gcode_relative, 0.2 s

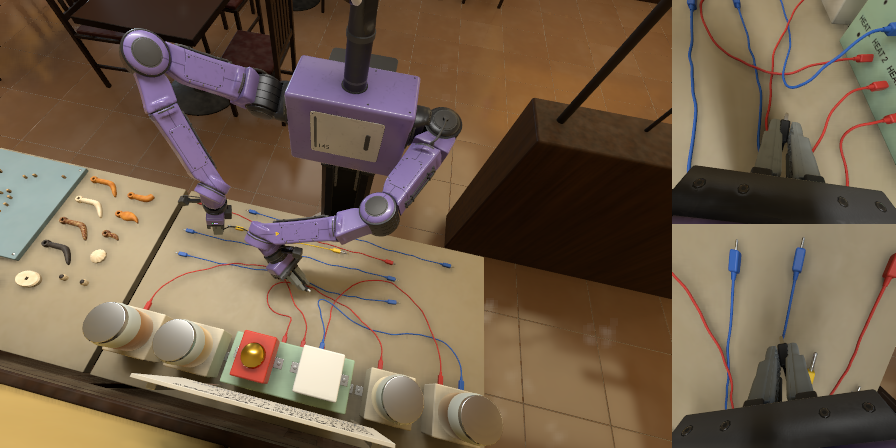R 356 -362 63, 13 -15 -98, -93 -36 -7, 12. L 471 -45 52, 31 62 -72, 93 -37 9, 12. Base. Camera 745 72 993, -47 -6 -88, -21 98 5

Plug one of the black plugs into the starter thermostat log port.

T1 G91 G1 X20.6 Y16.4 Z7.4 A1.6 B-4.7 C1.3 S0.0
T2 G91 G1 X6.2 Y6.5 Z16.1 A-5.1 B-4.4 C-4.1 S0.0
